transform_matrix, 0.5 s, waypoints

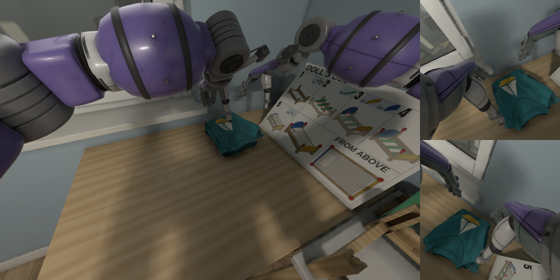R 629 -260 956, -6 13 -99, 93 38 0, 96, tips 15 -12 123, 21 106 124, 4 106 125, -13 106 122. L 584 -126 959, 5 -21 -98, -97 -24 0, 96, tips 15 12 123, 21 -106 124, 4 -106 125, -12 -106 122. Base. Head -12 42. Camera 200 -17 1188, 72 -15 -67, -20 -98 0
right matrix: -0.373 0.926 -0.056 0.629 0.917 0.377 0.132 -0.260 0.144 -0.002 -0.990 0.956; gripper: 0.096; thumb: 0.015 -0.012 0.123; index: 0.021 0.106 0.124; middle: 0.004 0.106 0.125; ring: -0.013 0.106 0.122
left matrix: 0.233 -0.971 0.052 0.584 -0.949 -0.239 -0.206 -0.126 0.213 -0.001 -0.977 0.959; gripper: 0.096; thumb: 0.015 0.012 0.123; index: 0.021 -0.106 0.124; middle: 0.004 -0.106 0.125; ring: -0.012 -0.106 0.122
base: 0.000 0.000 0.000
head: -0.201 0.740

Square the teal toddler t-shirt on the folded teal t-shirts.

right matrix: -0.333 0.942 -0.036 0.595 0.938 0.335 0.093 -0.275 0.099 -0.003 -0.995 0.972; index: 0.021 0.105 0.125; ring: -0.012 0.106 0.122
left matrix: 0.269 -0.962 0.049 0.545 -0.944 -0.274 -0.186 -0.124 0.192 0.004 -0.981 0.973; ring: -0.012 -0.107 0.122
